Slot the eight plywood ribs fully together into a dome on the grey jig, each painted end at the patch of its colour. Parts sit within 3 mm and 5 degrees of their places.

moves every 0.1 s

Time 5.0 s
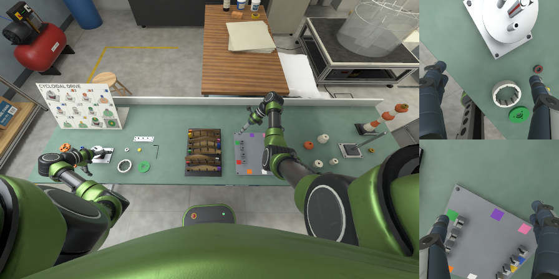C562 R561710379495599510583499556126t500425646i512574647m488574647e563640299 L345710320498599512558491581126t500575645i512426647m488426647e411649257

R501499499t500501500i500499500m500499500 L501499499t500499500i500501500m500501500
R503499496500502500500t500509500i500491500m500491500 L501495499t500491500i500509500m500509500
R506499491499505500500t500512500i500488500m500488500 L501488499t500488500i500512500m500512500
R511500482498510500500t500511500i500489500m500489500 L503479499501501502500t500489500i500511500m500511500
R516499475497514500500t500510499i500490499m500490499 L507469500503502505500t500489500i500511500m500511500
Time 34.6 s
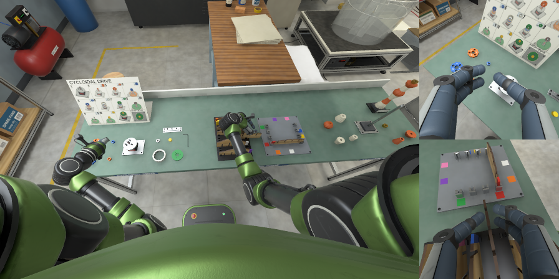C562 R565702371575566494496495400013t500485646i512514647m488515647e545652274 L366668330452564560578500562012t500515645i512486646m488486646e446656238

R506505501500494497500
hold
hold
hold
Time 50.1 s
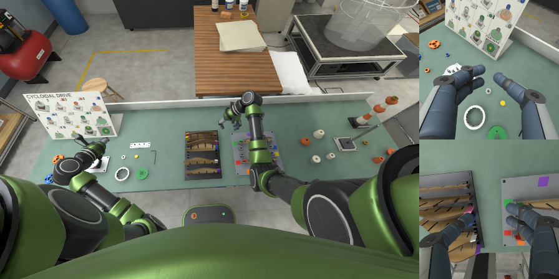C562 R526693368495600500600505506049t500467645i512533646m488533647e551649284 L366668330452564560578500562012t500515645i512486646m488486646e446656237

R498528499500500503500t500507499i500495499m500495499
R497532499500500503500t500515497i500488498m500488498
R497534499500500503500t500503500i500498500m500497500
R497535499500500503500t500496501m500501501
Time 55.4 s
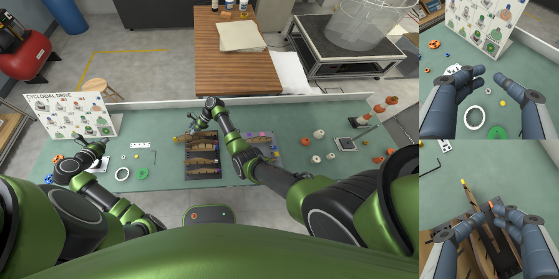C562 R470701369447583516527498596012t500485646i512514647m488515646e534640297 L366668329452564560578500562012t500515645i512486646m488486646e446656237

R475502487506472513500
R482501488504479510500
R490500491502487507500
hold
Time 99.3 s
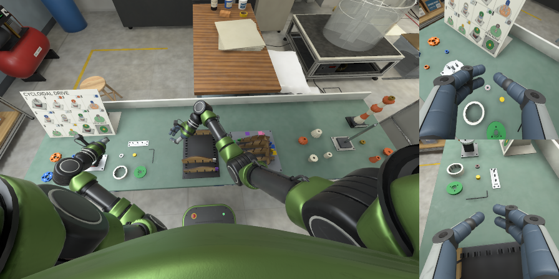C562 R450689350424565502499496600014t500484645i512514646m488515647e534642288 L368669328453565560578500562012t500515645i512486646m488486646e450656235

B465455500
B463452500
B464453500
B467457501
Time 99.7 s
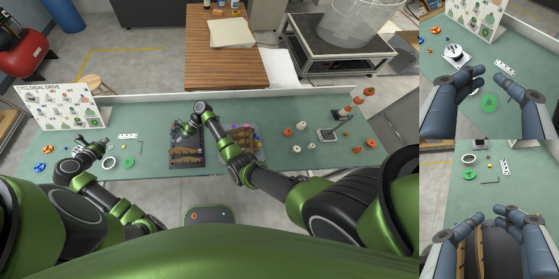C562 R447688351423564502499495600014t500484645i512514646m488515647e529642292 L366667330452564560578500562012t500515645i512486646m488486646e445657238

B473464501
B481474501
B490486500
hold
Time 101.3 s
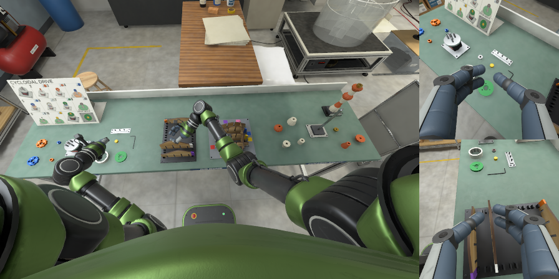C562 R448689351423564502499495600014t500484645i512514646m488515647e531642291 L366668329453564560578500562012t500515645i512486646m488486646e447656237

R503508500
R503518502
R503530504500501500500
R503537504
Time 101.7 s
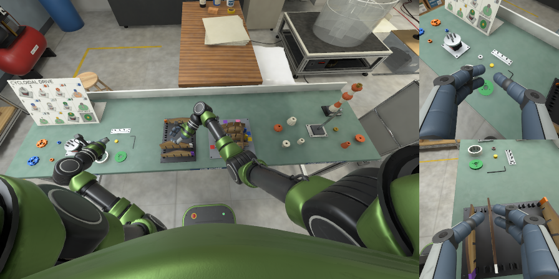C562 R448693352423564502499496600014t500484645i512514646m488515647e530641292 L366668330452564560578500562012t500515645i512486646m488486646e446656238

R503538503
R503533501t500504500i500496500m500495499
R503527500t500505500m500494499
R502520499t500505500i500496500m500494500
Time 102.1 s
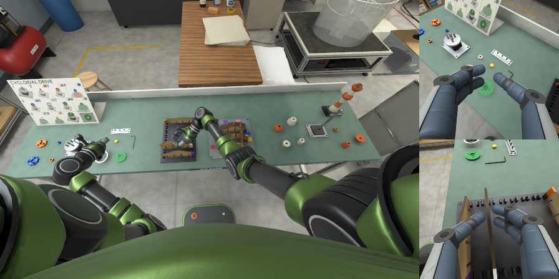C562 R449704352423564502499496600008t500487645i512512646m488512646e528639296 L366668329452564560578500562012t500515645i512486646m488486646e447656237

R502512499t500505500i500495500m500495500
Rt500505500m500496500
Rt500500499i500498500m500499500
Rt500509496i500494497m500493497
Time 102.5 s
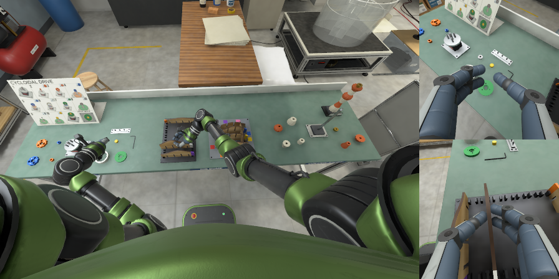C562 R449707353423564502499495600004t500489646i512510647m488510647e528637297 L366668329452564560578500562012t500515645i512486646m488486646e446656237

R501500498t500517491i500487494m500486494
Rt500524487i500482491m500481490
Rt500522487
hold
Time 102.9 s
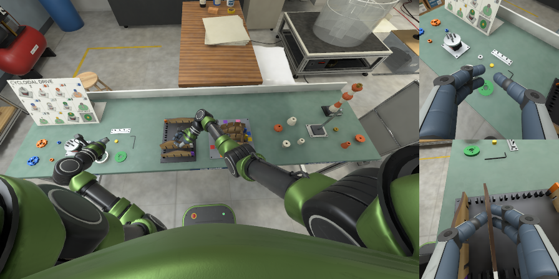C562 R449707352423564502499496600000t500492644i512509646m488508646e528638297 L366668329452564560578500562012t500515645i512486646m488486646e446656237

R501498499t500521488
R501494499i500482491m500481491
R501488500
R503480500500501500500
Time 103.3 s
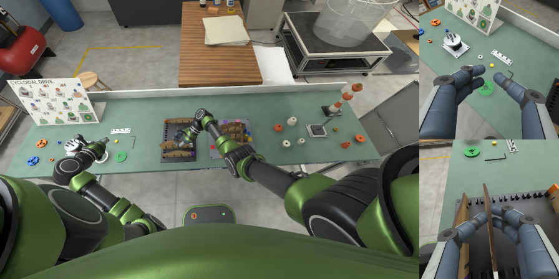C562 R449706352423564502499495600000t500492644i512509646m488508646e528638297 L366668329452564560578500562012t500515645i512486646m488486646e446656237

R507474500500503500500
R519470502500509500500
R534468504500516500500
R551472507500525501500
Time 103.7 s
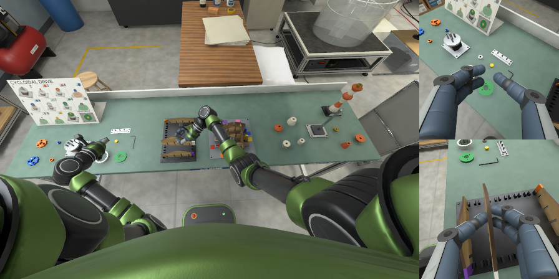C562 R455697354425565510510496599000t500492644i512509646m488508646e533643290 L366668329453564560578500562012t500515645i512486646m488486646e447656237

R564476508500531501500
R572480510500535501500
R574481511500537501500
R575483512500538501500
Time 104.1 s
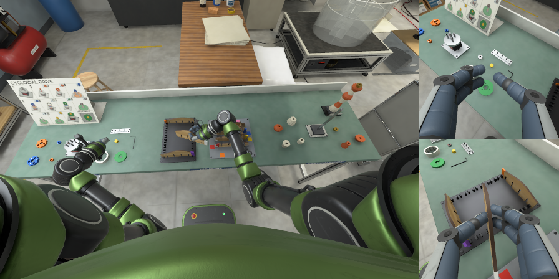C562 R476691359433564537545496589000t500492644i512509646m488508646e545652273 L366668330452564560578500562012t500515645i512486646m488486646e446656238

R574483512500538501500
R574484512501538500500
R574483513501538500500
R574483513501538500500
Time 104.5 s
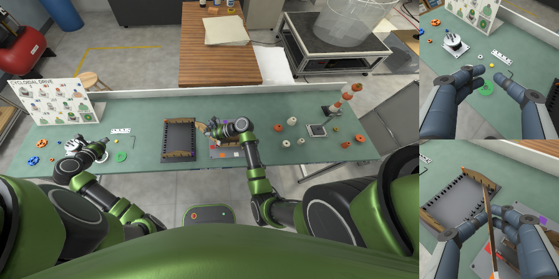C562 R499686363453564560576496564000t500492644i512509646m488508646e551656257 L366668330452564560578500562012t500515645i512486646m488486646e446656238

R574483513500538500500
R573484513500538500500t500520489m500481490
R572484513500537500500
R566485513501535500500
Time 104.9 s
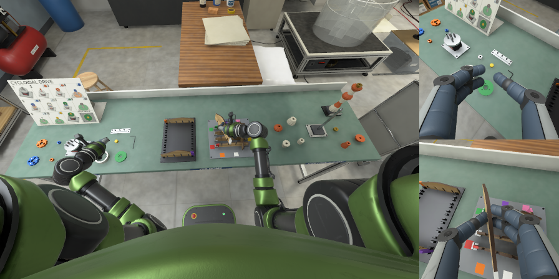C562 R522681368480565574595496530000t500492644i512509646m488508646e553657248 L366668330452564560578500562012t500515645i512486646m488486646e446657238

R559487512501531500500
R547490509501525500500
R535492507501519500500
R522495503
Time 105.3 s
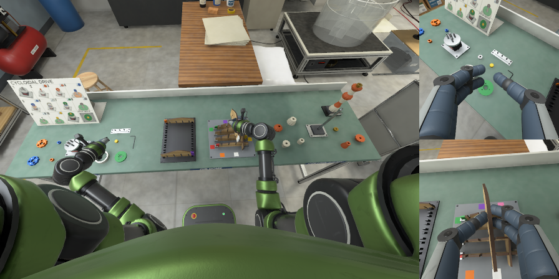C562 R537678372500564577600496504000t500492644i512509646m488508646e553657244 L366668330452564560578500562012t500515645i512486646m488486646e446656238

hold
hold
R501499499500501499500
hold
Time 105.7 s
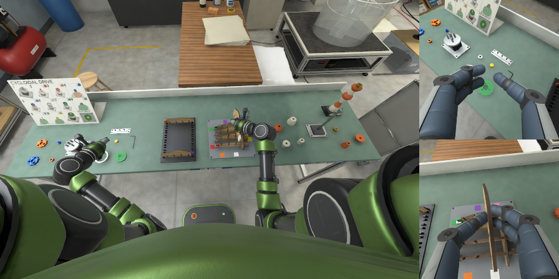C562 R539678372502564577600496500000t500492644i512509646m488508646e553657244 L366668330452564560578500562012t500515645i512486646m488486646e446656238

hold
hold
R500501498500501499500
R499504497500501498500
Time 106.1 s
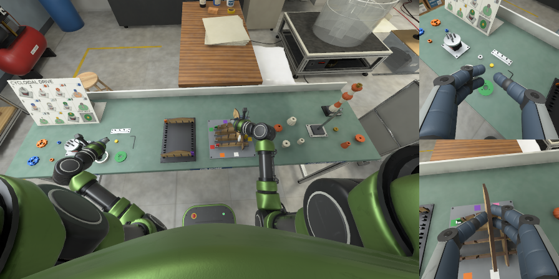C562 R539678372503564577600495500000t500492644i512509646m488508646e553657244 L366668330452564560578500562012t500515645i512486646m488486646e446656238

R498506496500502497500t500520490i500481490
R498507496500502496500
R499510497
R499513498
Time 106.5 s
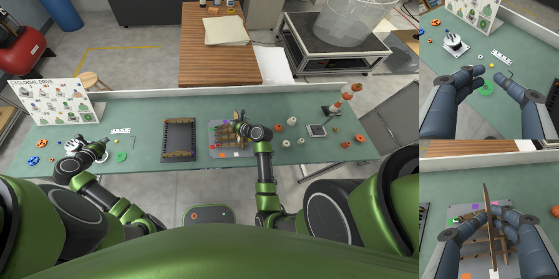C562 R538681371507564577600491498000t500491644i512509646m488508646e553657243 L366668330452564560578500562012t500515645i512486646m488486646e446657238

R500517498
R501519499
R501521498
R501521499
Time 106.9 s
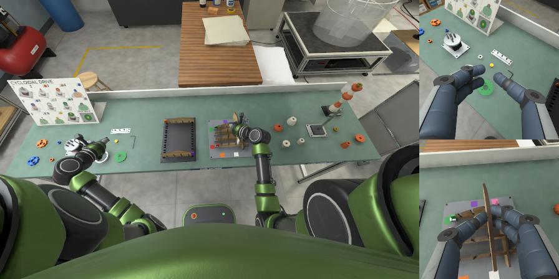C562 R538687371507564577600491498000t500491644i512509646m488508646e553656242 L366668330452564560578500562012t500515645i512486646m488486646e446656238

R500521498
R500520499
R500515499
hold
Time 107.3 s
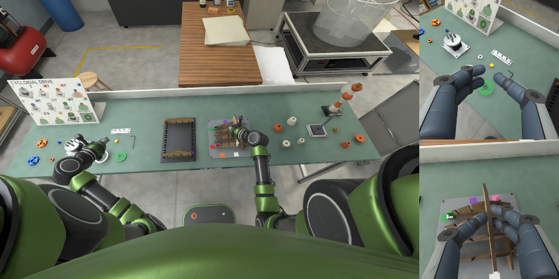C562 R538692371507564577600491498000t500491644i512509646m488508646e553656242 L366668330452564560578500562012t500515645i512486646m488486646e446656238

hold
hold
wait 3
R501500498500500501500
hold
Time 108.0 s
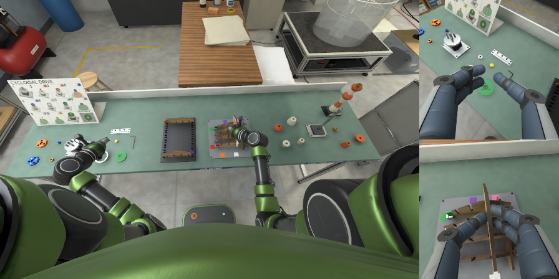C562 R538693371507564577600491498000t500491644i512509646m488508646e553656242 L366668330452564560578500562012t500515645i512486646m488486646e446656238

R502502498
R501503498
R501505498
R501505498
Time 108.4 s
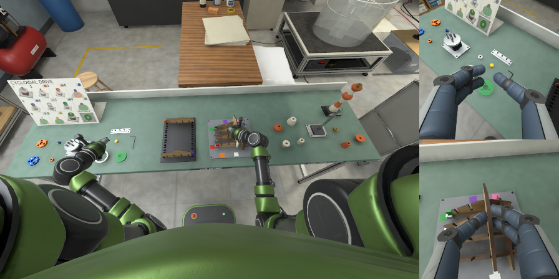C562 R538694371507564577600492498000t500491644i512509646m488508646e553656241 L366668330452564560578500562012t500515645i512486646m488486646e446656238

R501506499
R501506499
R500507499
R500507499
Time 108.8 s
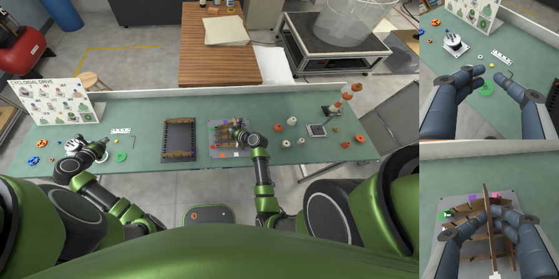C562 R538697371507564576600492498000t500491644i512509646m488508646e553656241 L366668330452564560578500562012t500515645i512486646m488486646e446657238

R500507499
R500507499
R500507499
R500507499
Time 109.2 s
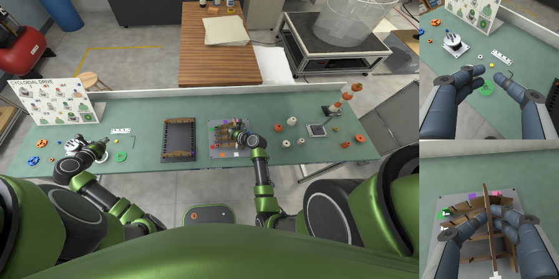C562 R538699371507564577600492498000t500491644i512509646m488508646e553656241 L366668330452564560578500562012t500515645i512486646m488486646e446656238

R501507499
R501508499
R501508499
R501509499
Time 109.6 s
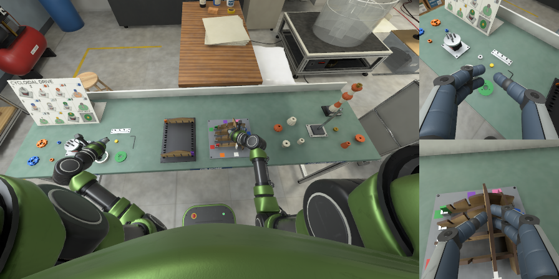C562 R538701371507564577600492498000t500491644i512509646m488508646e553656242 L366668330452564560578500562012t500515645i512486646m488486646e446656238

R500510499
R500510499
R500507499
hold
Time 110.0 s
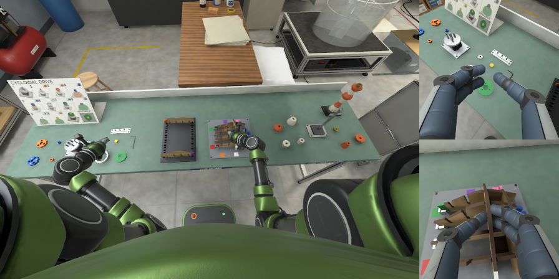C562 R538705371507564577600492498000t500491644i512509646m488508646e553656242 L366668330452564560578500562012t500515645i512486646m488486646e446656238

hold
R501500499
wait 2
Rt500515493i500485493m500485493
Rt500505498i500495498m500495498
Rt500499500i500501500m500501500
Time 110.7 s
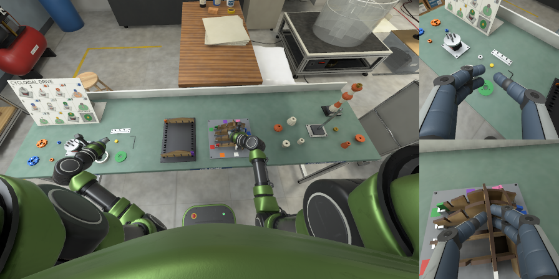C562 R538705371507564576600492498001t500490645i512509646m488509647e553656242 L366668330452564560578500562012t500515645i512486646m488486646e446656238

Rt500498500i500502500m500502500
Rt500497500i500503500m500503500
Rt500497500i500503500m500503500
hold
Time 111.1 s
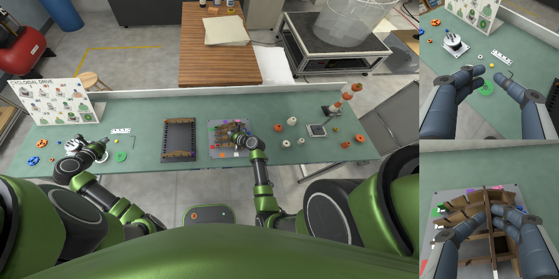C562 R538705371507564577600492498009t500487645i512513646m488512647e553656242 L366668330452564560578500562012t500515645i512486646m488486646e446657238

Rt500498500i500502500m500503500
Rt500498500
Ri500501500
Ri500501500
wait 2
Rt500499500
R500499499
R500493499
R500485499
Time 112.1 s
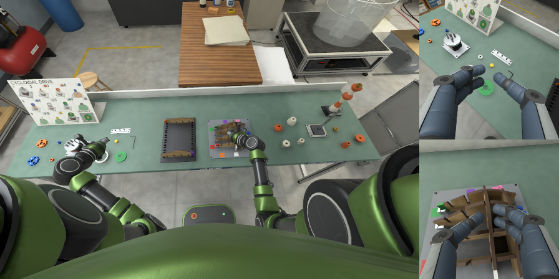C562 R538705371507564577600492498013t500484645i512514646m488514647e553656242 L366668330452564560578500562012t500515645i512486646m488486646e446657238

R499474499
R497468500
R493474502
R489487503
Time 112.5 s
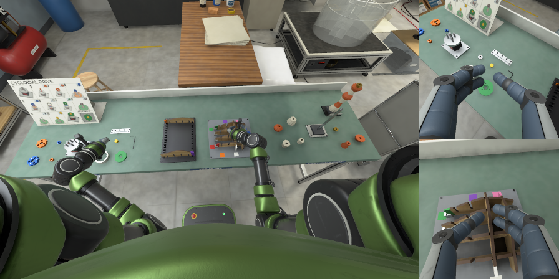C562 R538698371507564577600492498013t500484645i512514646m488514647e553656242 L366668330452564560578500562012t500515645i512486646m488486646e446657238

R490502503
R494513501
R498515500
R500512500
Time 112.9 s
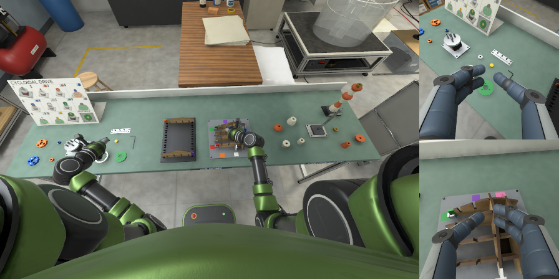C562 R535699372507564576600492498013t500484645i512514646m488514647e553656243 L366668330452564560578500562012t500515645i512486646m488486646e446656238

R500508499
R500506499
hold
Rm500501501
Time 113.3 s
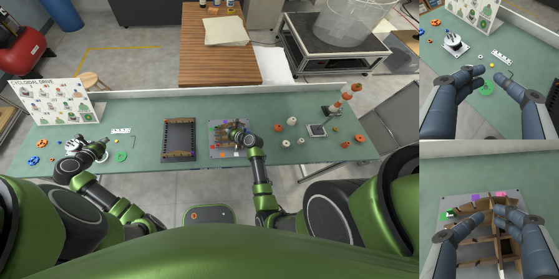C562 R535700373507563577600491498013t500484645i512514646m488514646e553657244 L366668330452564560578500562012t500515645i512486646m488486646e446657238

hold
hold
R500498500500499501500
R500490501501500501500
R497479506505500503500m500501501
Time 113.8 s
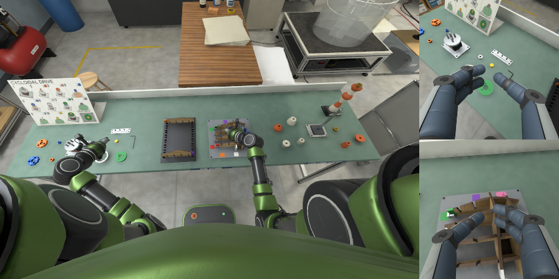C562 R535699372507564577600492498014t500484645i512514646m488515647e553657243 L366668330452564560578500562012t500515645i512486646m488486646e446657238

R494466512509501504500
R487454518515503507500
R481446523519505510500
R476442526523508514500
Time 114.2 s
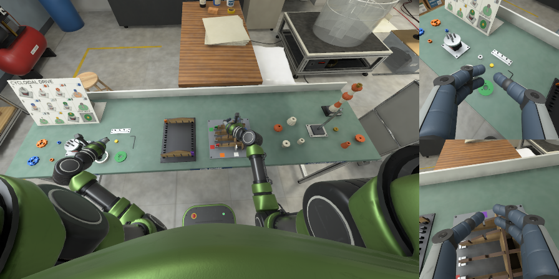C562 R531685379505551586600500494014t500484645i512514646m488515647e553657243 L366668330452564560578500562012t500515645i512486646m488486646e446657238

R474440527525511518500
R475441525525515522500
R479444521524518525500
R486451514520522526500
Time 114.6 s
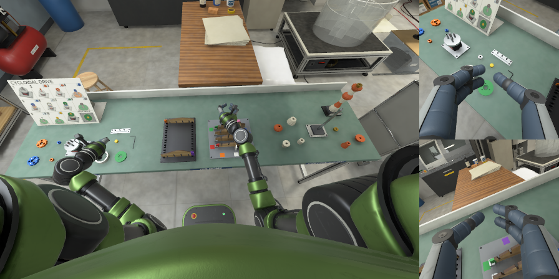C562 R523666387510529595595526482014t500484645i512514646m488515647e553657246 L366668330452564560578500562012t500515645i512486646m488486646e446656238

R492459508517525527500
R499472500511529527500
R503486492506532527500
R505504482498534526500
